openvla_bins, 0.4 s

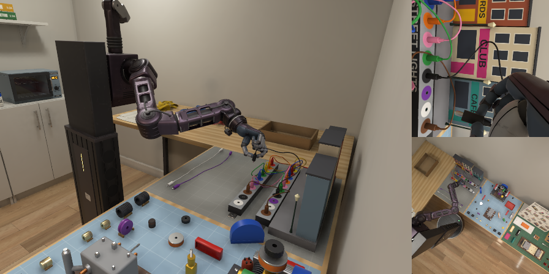R 159 67 798, -5 89 -46, 99 -1 -11, 2, tips 14 28 90, 17 47 92, 5 38 53, -9 36 47, -18 35 43. Base. Camera 490, 3 -94 -35

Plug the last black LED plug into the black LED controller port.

107 177 122 81 123 129 0 128 128 128 128 128 128 128 128 128 128 128 128 128 128 128 128 128 128
